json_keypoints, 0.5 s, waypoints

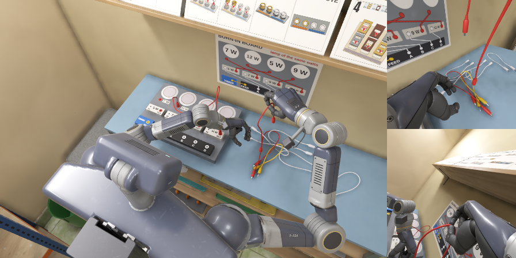R 505 -164 401, 31 56 -77, 38 67 64, 0, tips 18 38 106, 19 51 108, 7 45 63, -10 43 56, -22 42 51. L 507 -88 113, -19 -46 -87, -93 37 0, 25, tips 15 -27 124, 24 -66 125, 7 -67 125, -10 -40 66, -21 -39 59. Base. Camera -107 -304 1202, 44 33 -83, 48 -87 -9
{"right": {"points": [468.5, -230.9, 493.1, 501.6, -170.2, 394.5, 509.3, -156.9, 407.3], "thumb": [18.1, 38.1, 106.1], "index": [19.2, 51.4, 107.7], "middle": [6.8, 45.0, 63.1], "ring": [-10.0, 43.0, 55.9], "little": [-21.6, 41.9, 50.8]}, "left": {"points": [529.4, -32.2, 217.1, 486.1, -79.2, 113.1, 527.5, -95.9, 113.0], "thumb": [15.4, -26.9, 123.9], "index": [23.7, -66.1, 125.2], "middle": [6.7, -66.9, 125.0], "ring": [-9.6, -40.0, 66.1], "little": [-21.3, -38.8, 59.2]}, "base": [0.0, 0.0, 0.000]}

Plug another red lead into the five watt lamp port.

{"right": {"points": [468.3, -229.3, 493.5, 501.6, -168.7, 395.0, 509.3, -155.4, 407.8], "thumb": [18.5, 44.6, 102.6], "index": [21.1, 44.0, 103.0], "middle": [6.8, 45.1, 63.1], "ring": [-9.9, 42.6, 55.9], "little": [-20.9, 41.1, 51.3]}, "left": {"points": [529.3, -32.1, 217.2, 486.0, -79.2, 113.2, 527.4, -95.8, 113.1], "middle": [6.3, -67.5, 124.8], "ring": [-9.7, -40.5, 65.4], "little": [-21.1, -38.8, 59.2]}, "base": [0.1, -0.1, 0.000]}
